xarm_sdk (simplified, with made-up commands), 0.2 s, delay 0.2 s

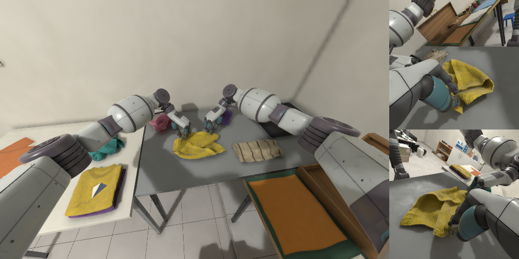R 778 -221 865, -8 7 -99, -28 95 10, 0, tips 21 48 153, 31 62 155, 7 60 153. L 768 -40 864, -2 -4 -100, 50 86 -5, 0, tips 22 -45 154, 31 -66 155, 5 -63 155. Base. Head -10 42. Camera 213 -14 1415, 73 -13 -67, -17 -98 0
right.set_servo_cartesian([777.9, -220.7, 864.5, 174.5, -3.3, -163.2])
right.set_gripper_position(0)
right.move_thumb(21.4, 47.6, 153.2)
right.move_index(30.5, 61.7, 154.7)
right.move_middle(6.6, 60.4, 152.5)
left.set_servo_cartesian([767.7, -40.3, 863.9, -177.3, 0.1, 149.7])
left.set_gripper_position(0)
left.move_thumb(22.2, -44.8, 153.8)
left.move_index(31.4, -66.1, 155.1)
left.move_middle(5.3, -63.0, 155.4)
base.move(0.0, 0.0, 0.0)
head.move(-10.0, 42.1)

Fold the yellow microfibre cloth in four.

right.set_servo_cartesian([778.2, -219.7, 867.1, 174.7, -2.9, -163.2])
right.move_thumb(25.8, 82.5, 137.0)
right.move_index(27.8, 37.3, 142.9)
right.move_middle(7.0, 52.4, 148.0)
left.set_servo_cartesian([767.8, -40.2, 866.7, -177.3, 0.1, 149.7])
left.move_thumb(26.2, -82.6, 136.8)
left.move_index(28.3, -41.7, 143.1)
left.move_middle(6.4, -50.5, 148.0)
base.move(-0.1, 0.0, 0.0)
head.move(-10.1, 42.1)
